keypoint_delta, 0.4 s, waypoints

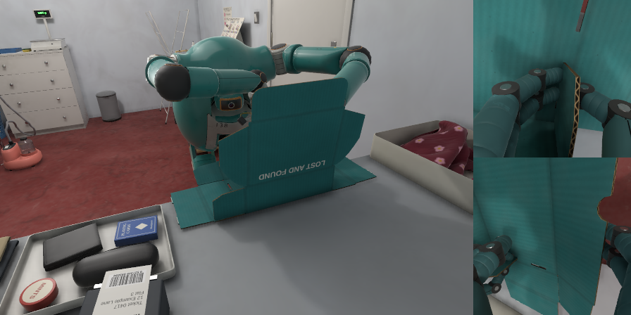R 89 405 818, 16 88 -45, -29 48 83, 90, tips 0 -53 146, 12 54 147, -12 54 147. L 211 441 713, -3 99 14, 86 -4 50, 0, tips 0 18 144, 12 4 143, -12 3 142. Base. Camera 1238, -2 46 89, 100 4 0

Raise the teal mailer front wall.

R515460456494515519501495500t500500500i500497500m500497500 L504520499497499500497499500t500485495i500508496m500507497 B500500500
